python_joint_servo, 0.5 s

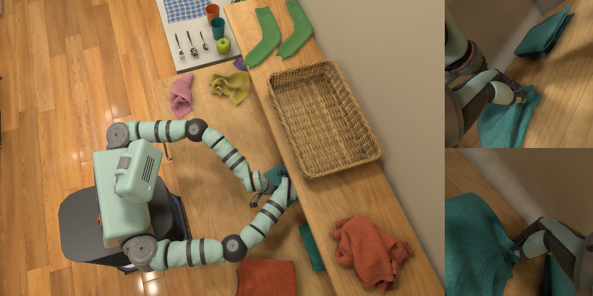R joints 110 43 -81 54 90 -67 62, 796 -151 840, 5 1 -100, 100 -1 5, 0, tips 12 30 104, 18 44 106, 1 42 106. L joints 124 15 -94 57 88 -57 76, 685 -159 838, 13 -7 -99, -92 37 -14, 0, tips 12 -37 105, 18 -47 106, 4 -48 104. Torso joints 87. Base. Camera 414 -392 2130, 8 37 -93, 96 -28 -4
right.servo_j([1.926, 0.751, -1.414, 0.948, 1.575, -1.161, 1.077])
right.gripper.move(0.000)
right.move_thumb(0.012, 0.030, 0.104)
right.move_index(0.018, 0.044, 0.106)
right.move_middle(0.001, 0.042, 0.106)
left.servo_j([2.166, 0.268, -1.647, 0.995, 1.535, -0.998, 1.324])
left.gripper.move(0.000)
left.move_thumb(0.012, -0.037, 0.105)
left.move_index(0.018, -0.047, 0.106)
left.move_middle(0.004, -0.048, 0.104)
torso.move(0.087)
base.move(0.000, 0.000, 0.000)

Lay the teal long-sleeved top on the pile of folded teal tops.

right.servo_j([1.918, 0.710, -1.422, 0.933, 1.548, -1.152, 1.109])
right.move_thumb(0.016, 0.056, 0.092)
right.move_index(0.016, 0.024, 0.096)
right.move_middle(0.004, 0.032, 0.099)
left.servo_j([2.152, 0.288, -1.659, 1.033, 1.502, -0.984, 1.352])
left.move_thumb(0.016, -0.066, 0.090)
left.move_index(0.016, -0.026, 0.096)
left.move_middle(0.004, -0.043, 0.101)
